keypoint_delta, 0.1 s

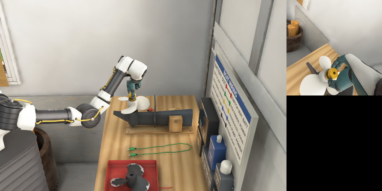R -65 824 1338, 1 100 -1, -23 1 97, 36, tips 15 22 124, 23 73 125, 6 73 125, -10 40 65, -21 39 59. Base. Camera 1872, 0 53 85, 100 1 0

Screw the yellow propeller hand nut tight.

R501499499507500519488500484t501512498i500493499m500494499r500500498l500501498 B500500500
